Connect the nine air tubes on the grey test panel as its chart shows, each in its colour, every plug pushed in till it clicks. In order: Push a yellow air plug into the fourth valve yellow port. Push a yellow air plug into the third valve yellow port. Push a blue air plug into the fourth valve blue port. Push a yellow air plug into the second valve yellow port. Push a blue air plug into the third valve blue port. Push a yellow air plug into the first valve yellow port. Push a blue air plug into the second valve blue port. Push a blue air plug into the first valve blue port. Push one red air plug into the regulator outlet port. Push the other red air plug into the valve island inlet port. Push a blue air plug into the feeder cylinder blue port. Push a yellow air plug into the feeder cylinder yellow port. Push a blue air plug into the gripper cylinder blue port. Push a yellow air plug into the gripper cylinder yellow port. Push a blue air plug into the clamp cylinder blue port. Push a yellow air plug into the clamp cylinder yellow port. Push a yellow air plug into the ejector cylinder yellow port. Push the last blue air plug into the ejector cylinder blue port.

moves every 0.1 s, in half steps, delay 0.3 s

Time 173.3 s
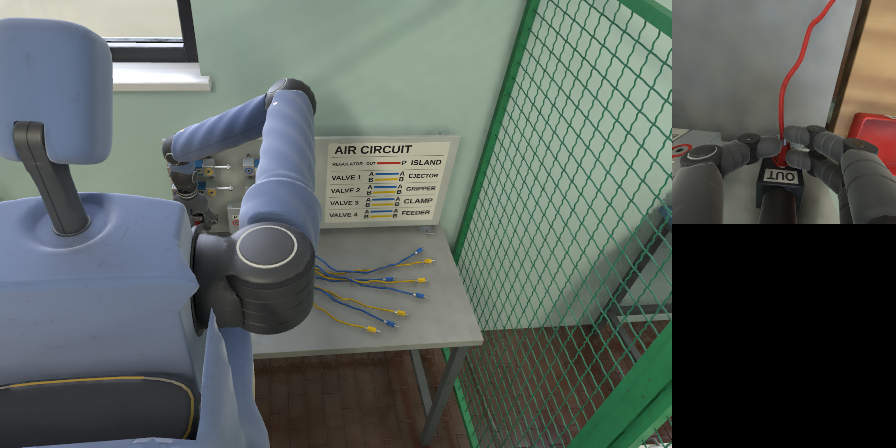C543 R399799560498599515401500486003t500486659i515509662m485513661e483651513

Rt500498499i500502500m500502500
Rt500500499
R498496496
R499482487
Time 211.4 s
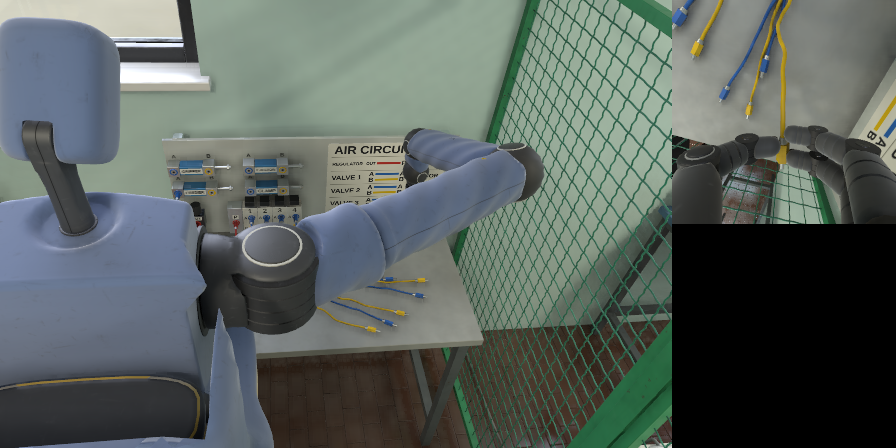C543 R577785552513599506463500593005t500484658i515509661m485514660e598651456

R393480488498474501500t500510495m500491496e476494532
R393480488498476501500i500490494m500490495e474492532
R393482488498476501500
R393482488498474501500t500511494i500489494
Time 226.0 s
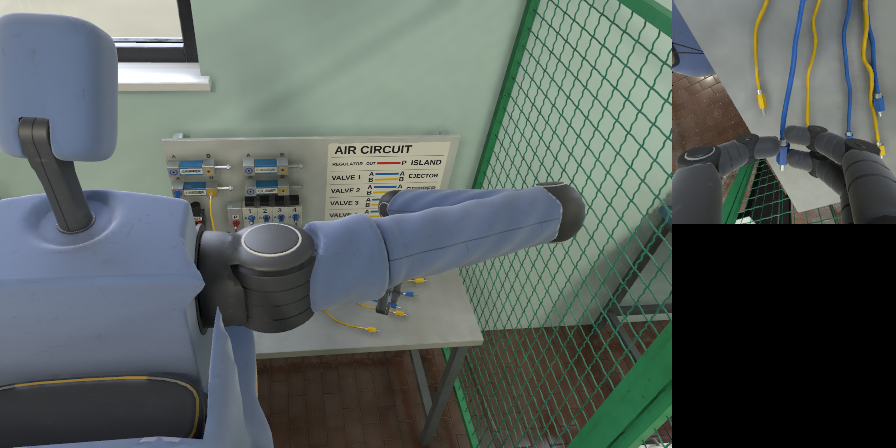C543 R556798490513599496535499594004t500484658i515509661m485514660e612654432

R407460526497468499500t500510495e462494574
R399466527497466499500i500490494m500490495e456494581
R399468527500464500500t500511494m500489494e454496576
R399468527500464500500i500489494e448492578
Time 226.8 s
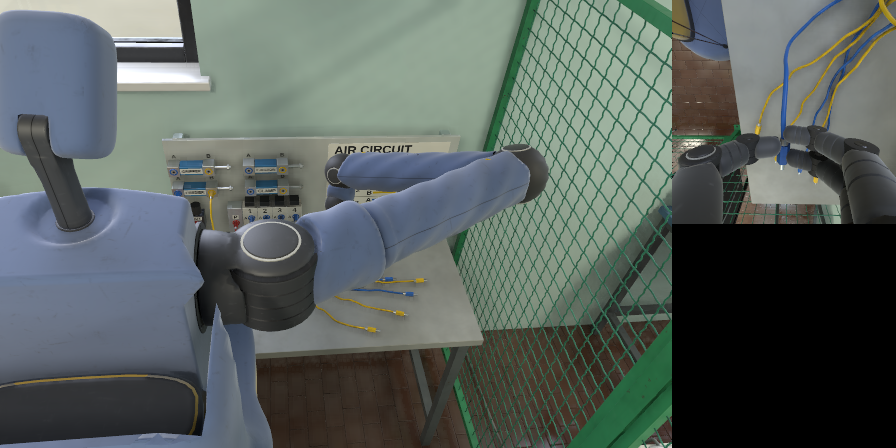C543 R522777500514599502492499600003t500485658i515508661m485514661e598650456

R401466528500464500500e432474565
R400468526499464503500e431480559
R402468526499466503500t500514491i500487491m500486492e430480555
R401468528500466500500t500515491i500486491e416460559
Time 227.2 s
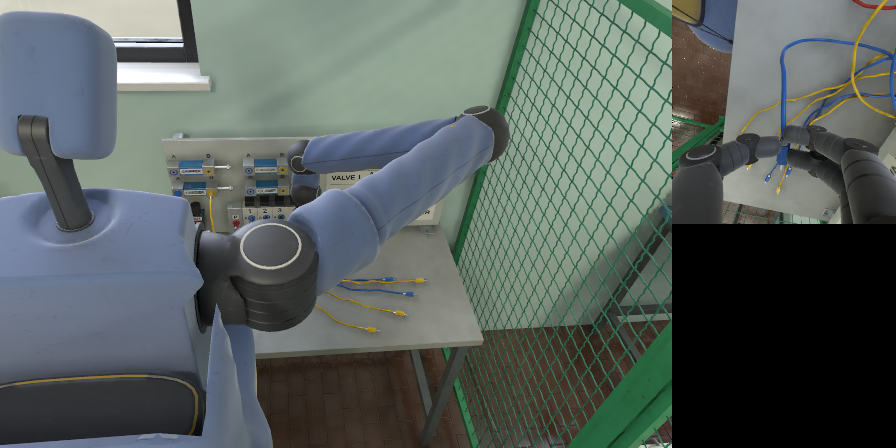C543 R500771506514599505466500594003t500485658i515508661m485514661e580640475

R402472526500464500500t500513492i500488492m500487493e415454555
R399466529501464502500t500514492i500487492m500486493e423464545
R399468527501466502500t500516490i500486491m500485491e426478540
R402470524500466500500e428486536
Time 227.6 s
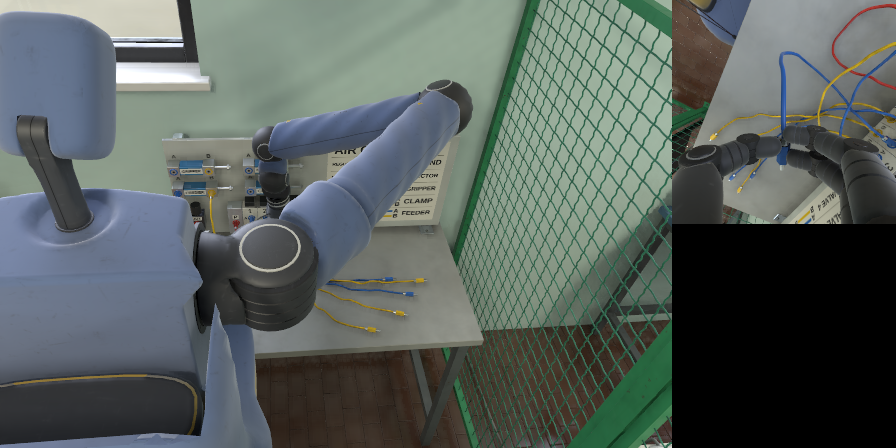C543 R478765512512599508441501581003t500485658i515508661m485514661e562633489

R401466528501464502500t500514491i500487492m500486492e429486532
R399468529501464502500e424486530
R400470526500464500500t500516490i500486491m500485491e425484527
R400468526501464502500t500518489i500484490m500483490e425482523
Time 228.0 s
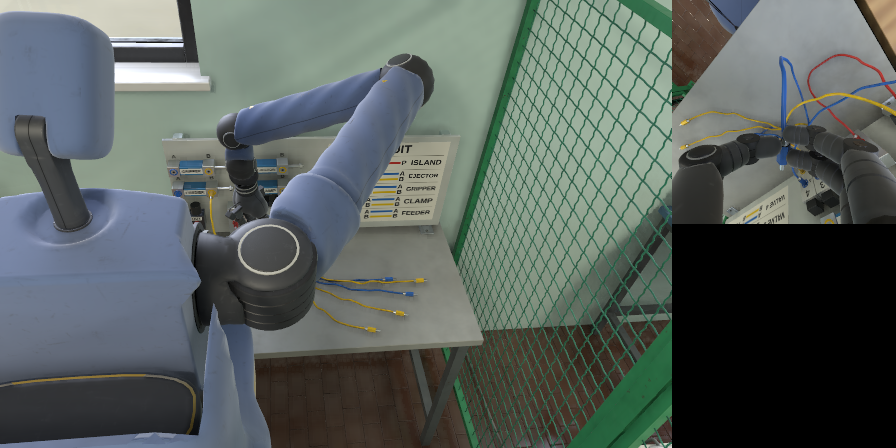C543 R455758518509599510422501562002t500486658i515507661m485514661e543626499

R401468528501466502500
R400468526501466502500t500516490i500485491m500484491
R400468526501464502500t500514492i500488493m500486493
R400468526500464500500t500515491i500487492m500485492e421482513
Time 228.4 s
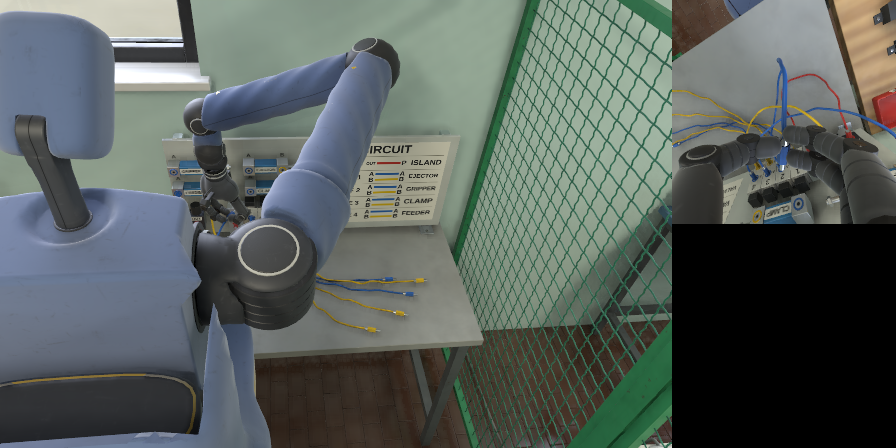C543 R433752525506599513407501538002t500486658i515507661m485514661e524621505

R403468527500464500500t500517489i500485490m500484490e418480511
R403470527501466502500m500483490e425486507
R406474529501468502500
R431494537501476502500t500519488i500483489m500482489
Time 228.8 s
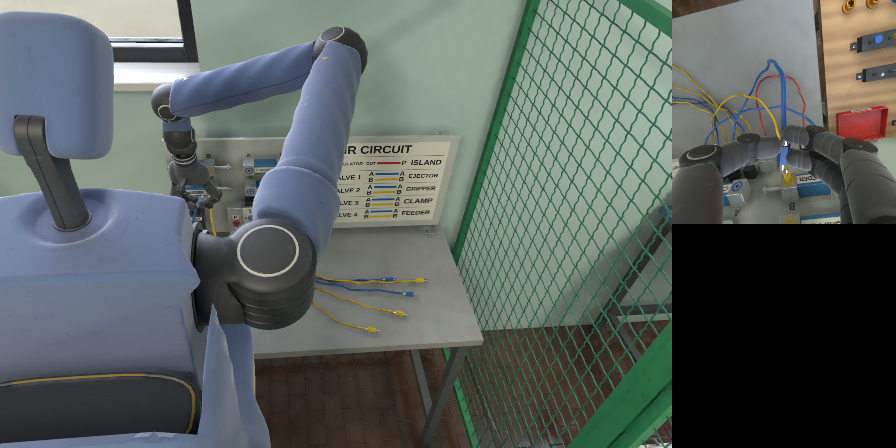C543 R411745531502599513401501511002t500486658i515507661m485514661e506618509

R460516549503488501500
R483520548503496501500
R495508539
R498500520
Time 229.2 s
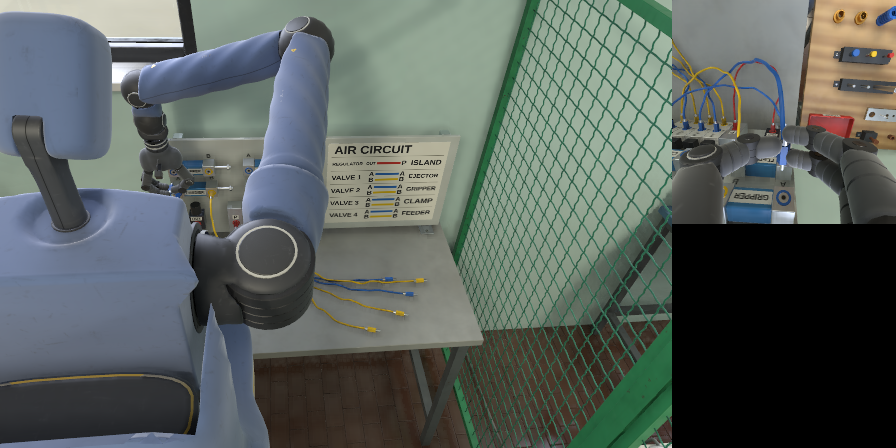C543 R391741539499599513401501488002t500486658i515507661m485514661e490615510

R499498503t500517490i500485491m500484491
Rt500514492i500488493m500486493
hold
Ri500487492m500486492
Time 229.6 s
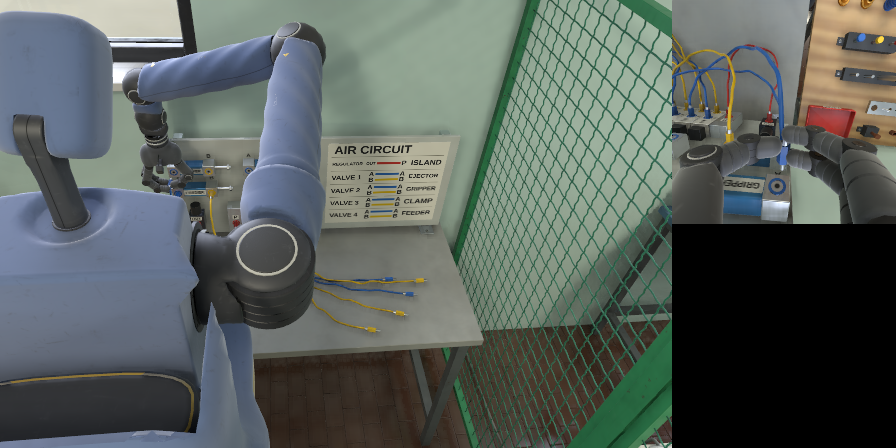C543 R389744548499599513401501486002t500486659i515507661m485514661e487618511

hold
hold
R499500498
hold
hold
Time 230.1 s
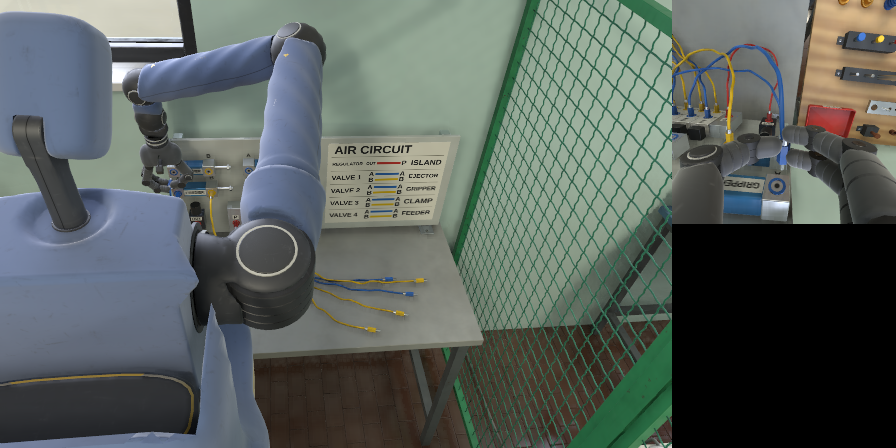C543 R389744548499599514401501486002t500486659i515507661m485514662e487619511

hold
R497494514497500499500e489500500
R497494529496502500500e487502501
R498494531496502500500e486506502
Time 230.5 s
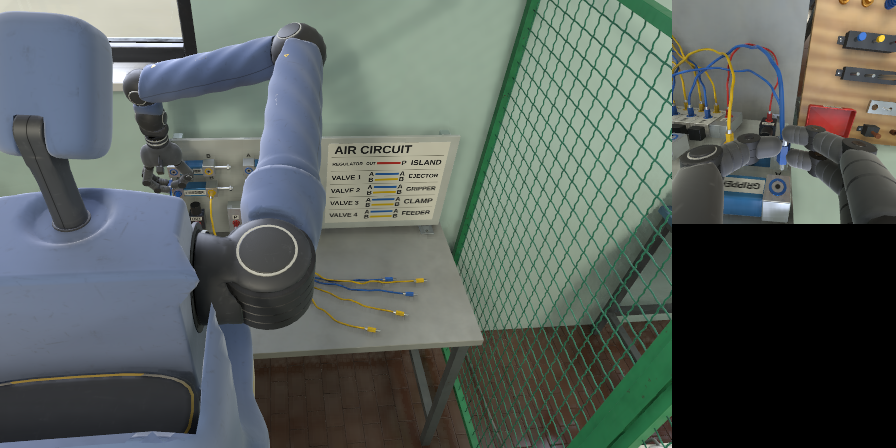C543 R389744548499599514401501486002t500486659i515507661m485514662e487619511

R498494527
R497496523
R497496514
R497496508
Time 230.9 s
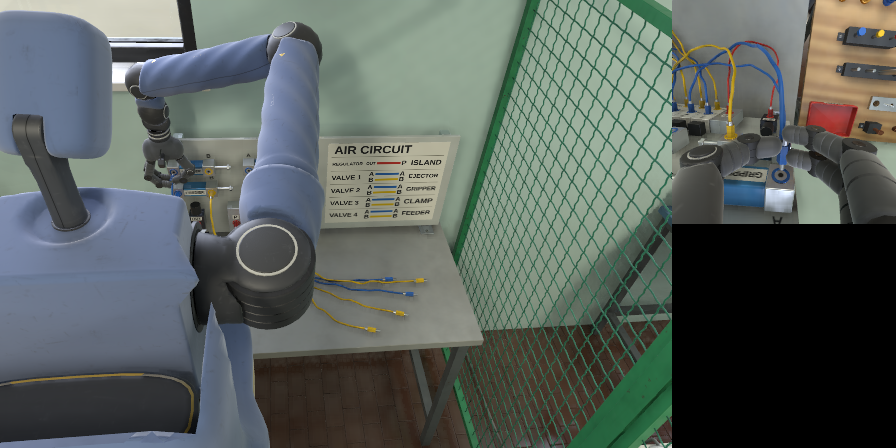C543 R389744554499599511401501487002t500486659i515507661m485514662e485618511

Rt500516490i500486491m500485491
R498498501t500518489i500484490m500483490
Rt500519487i500483488m500482489
hold
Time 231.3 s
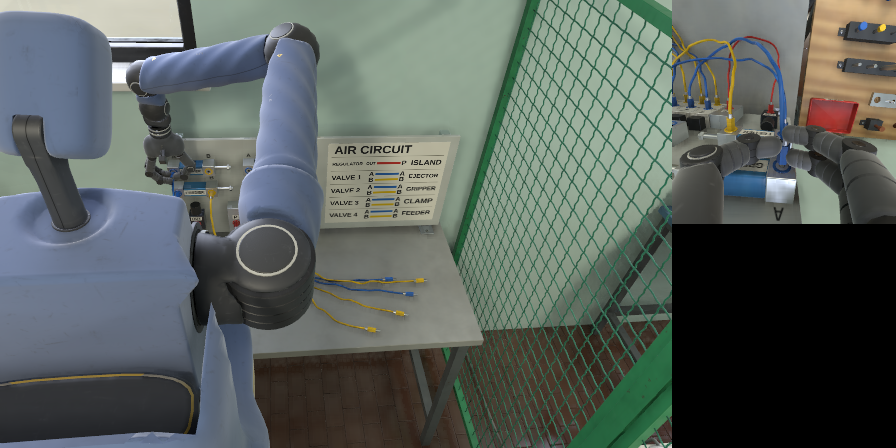C543 R389743557499599510401501487002t500486659i515507661m485513662e484619511

R497496508
R495496515i500483489
R495498519
R497498523
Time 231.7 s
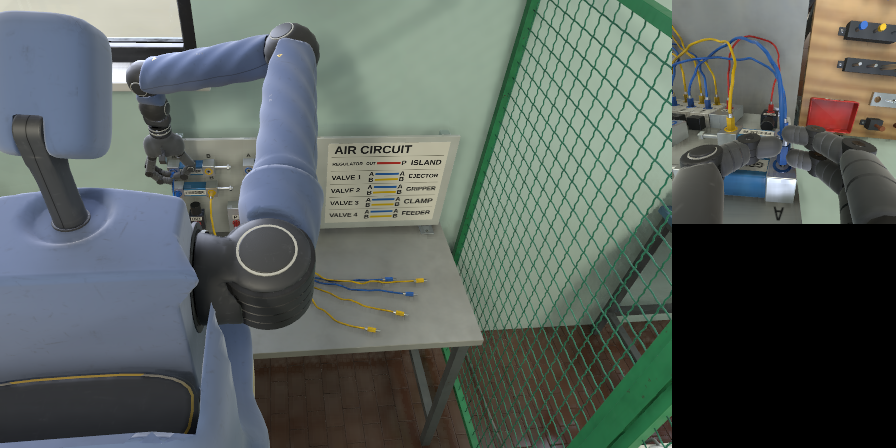C543 R389744557499599511401501487001t500486659i515507661m485514662e484619511

R496498517
hold
hold
R499496507t500517488i500486490m500484490
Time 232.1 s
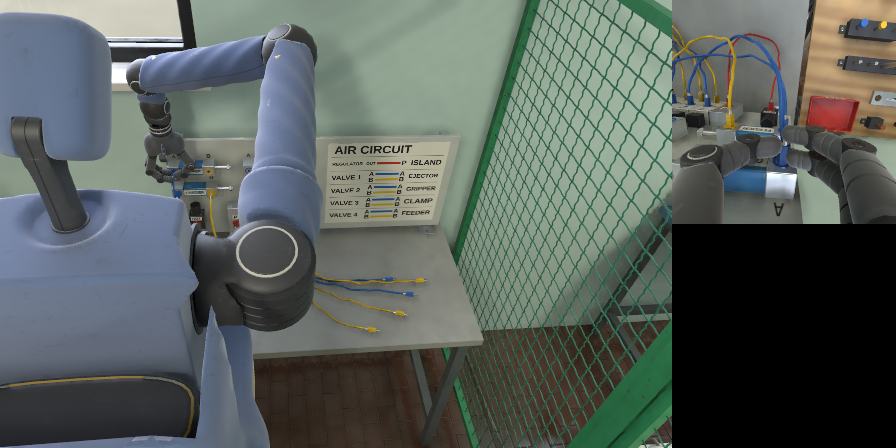C543 R389744559499599510401501486001t500486659i515507661m485513661e482620511

R499496498t500507495i500497495m500494495
R498496496t500495499i500510498m500504498
Rt500491500i500513499m500508499
Rt500490501i500513499m500509500
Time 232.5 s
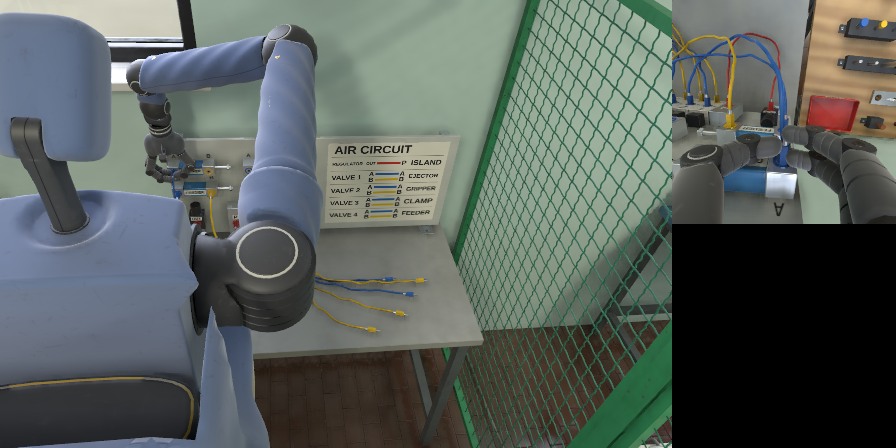C543 R389744559499599511401501487002t500486659i515507661m485513661e482620511

Rt500494501i500508500m500506500
Rt500498500i500503500
hold
Rt500501500
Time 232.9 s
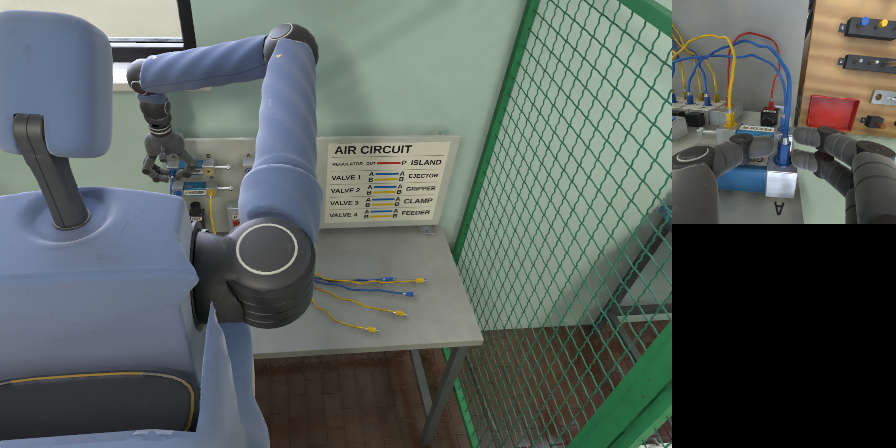C543 R389744559499599511401501487021t500477659i515521660m485521660e483619511

hold
R499490492
R499476483m500499500
R504462474500502500500e516478496
R514454466500504500500e524474494
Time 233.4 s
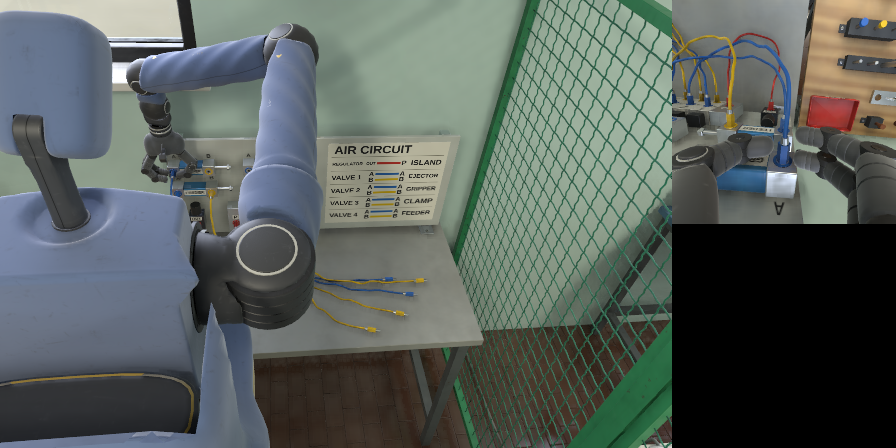C543 R389743559499599511401501487023t500477659i515522660m485522660e483619511

R537464463500510500500e541478494
R563486465498518501500
R582506468497526499500
R590524467499528498500
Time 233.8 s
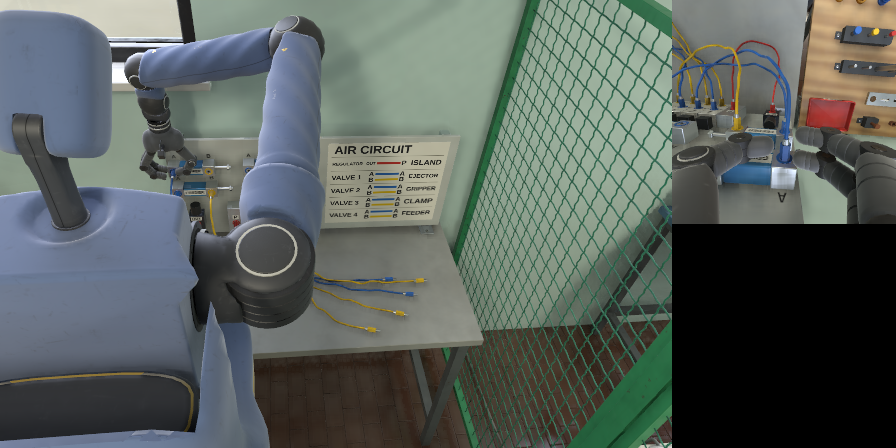C543 R390736554499599511401500488022t500477659i515522660m485522660e487614510

R588534467499528498500e575522493
R588538467500528500500
R586540466500528500500
R588540466499528498500
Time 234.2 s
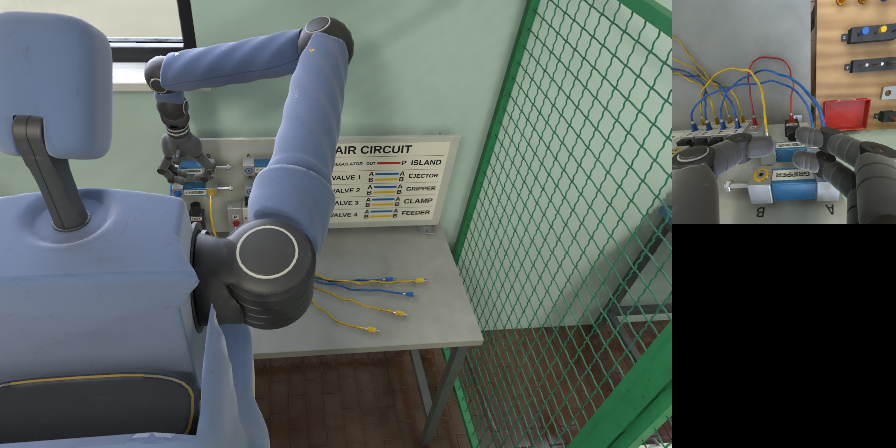C543 R408737547501599511400500506022t500477659i515522660m485521660e504615509

R588538467499528498500e571526483
R589538469499528498500e572526481
R586538468499528498500e573530478
R586540468499528498500e568528476
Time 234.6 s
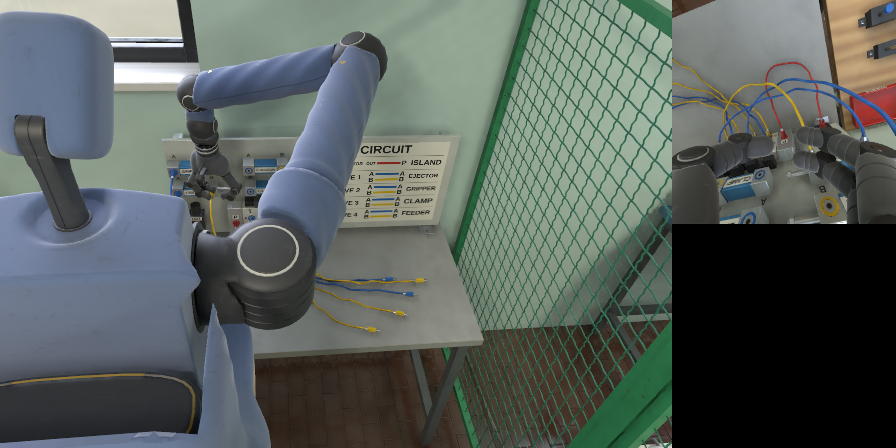C543 R428747540503599511404500527022t500477659i515522660m485521660e522621506

R586540468499528498500e569528473
R586538468502528499500e574530469
R588540467502528499500e572532465
R588540467499528498500e572532464
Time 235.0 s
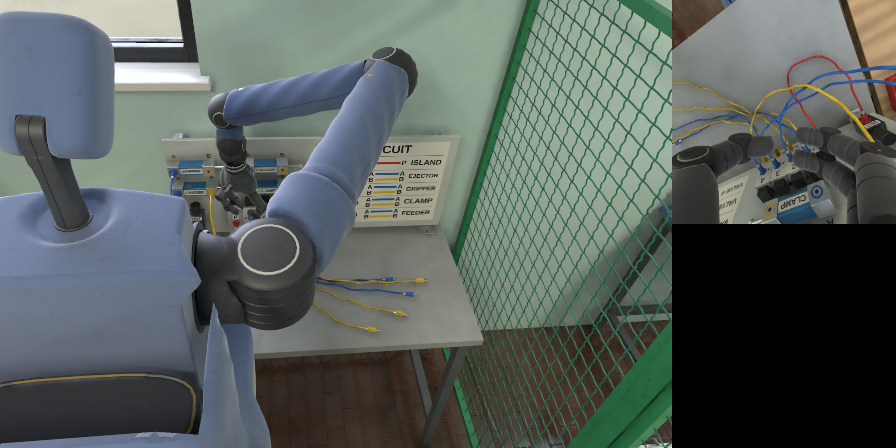C543 R449756534506599510412500548022t500477659i515522660m485521660e538626501

R586536468499528498500e567528463
R587538470499528498500e569528458
R586542468499526498500e568532456
R588538467502528499500e568528450
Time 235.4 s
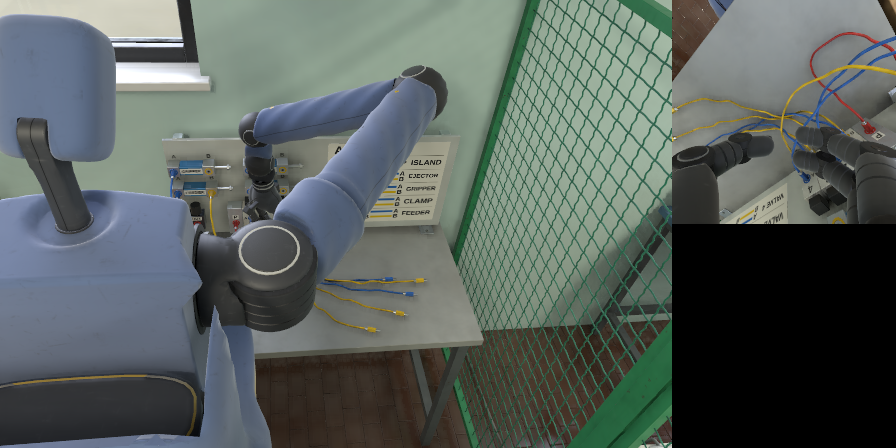C543 R469766528508599509425500566022t500477659i515522660m485521660e554632494

R586536468502528499500e562522452
R588542466499528498500
R587534470502528499500
R586540468502528499500
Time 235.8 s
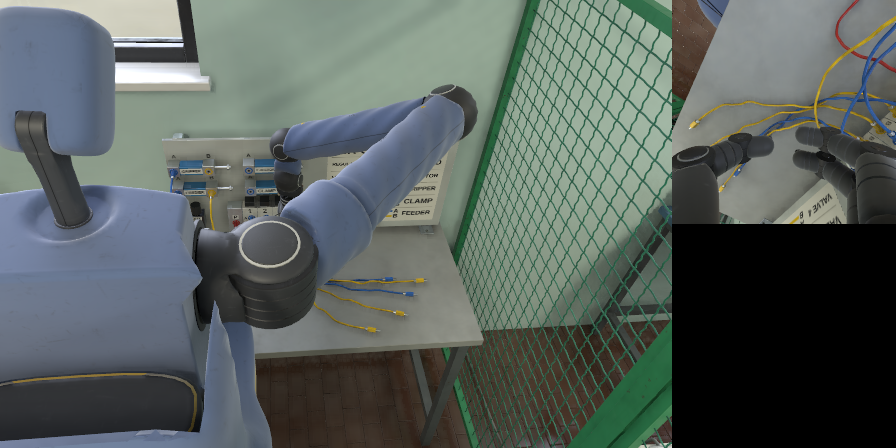C543 R489775522510599507441500581022t500477659i515522660m485521660e569637484

R586538468499528498500
R586538468499528498500e549518447
R588538467502528499500
R587538470502526499500e555538429
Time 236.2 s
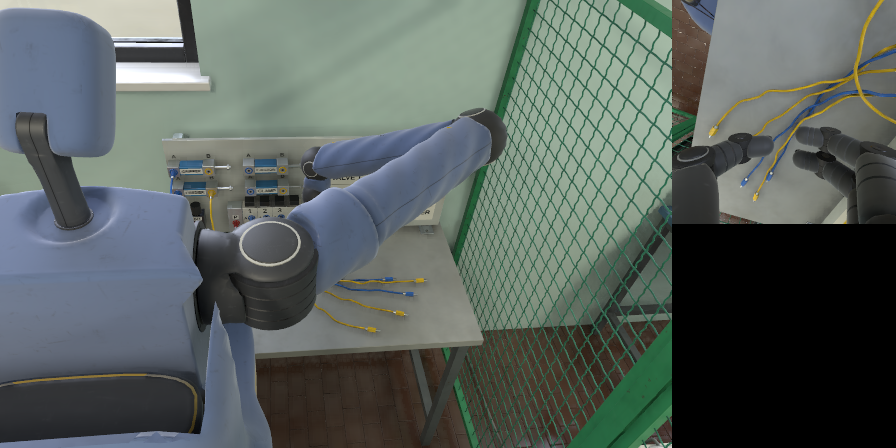C543 R510784515511599505460500592022t500477659i515522660m485521660e584644472

R588538467499528498500e551536431
R588538467499528498500
R588538472502528499500
R586540468502528499500
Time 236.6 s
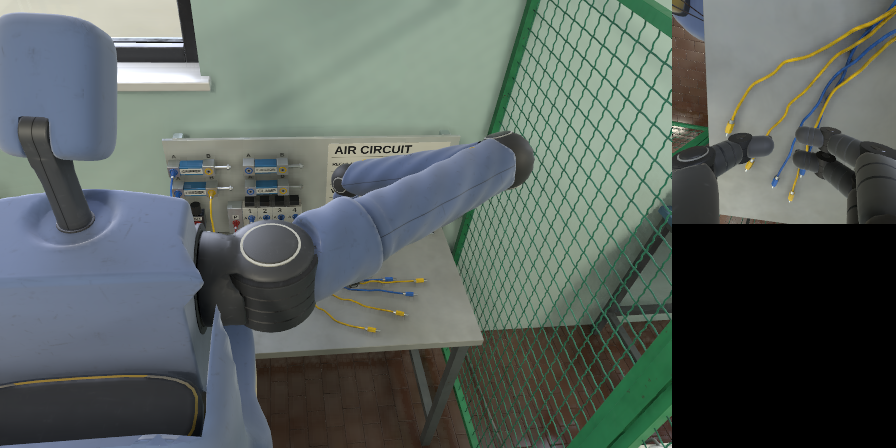C543 R530794509513599502480500598022t500477659i515522660m485521660e595649459

R585536469501526497500
R577532472501524497500e522506460
R562526476502520499500e517500469
R545518483500514500500e512502478
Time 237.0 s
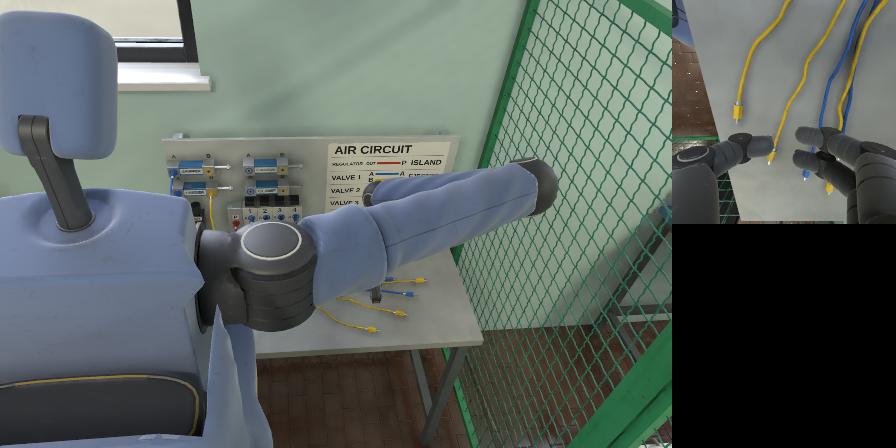C543 R550803503513599499503501600022t500477659i515522660m485521660e604654446

R526510489500508500500e507504486
Re502504495
R499496498
hold
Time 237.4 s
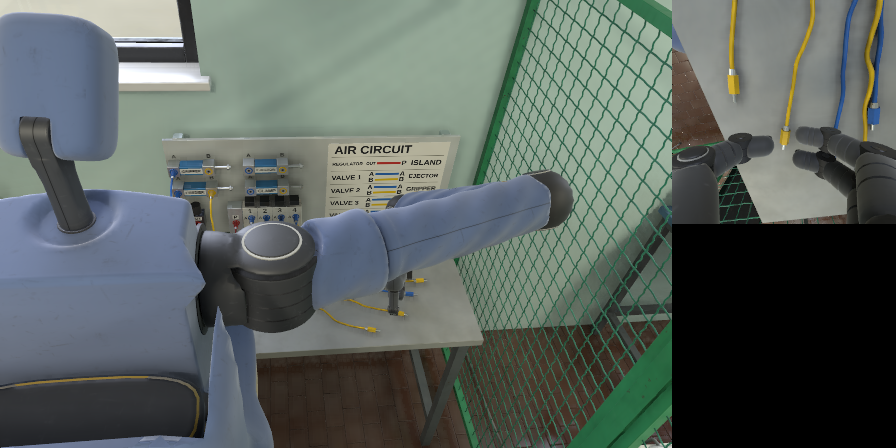C543 R565810498513599497518501598022t500477659i515522660m485521660e608654439

hold
hold
hold
R497496497
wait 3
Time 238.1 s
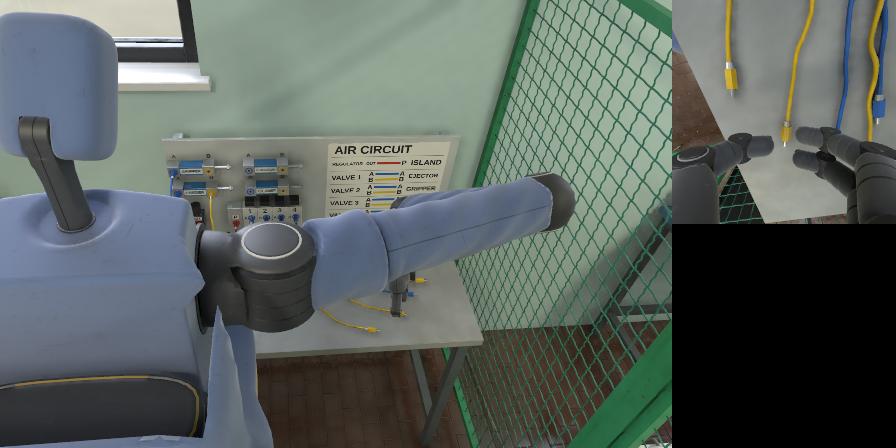C543 R567811498513599497519500598022t500477659i515522660m485521660e609655437

R500508500
R501522502
R501530502
R501532502
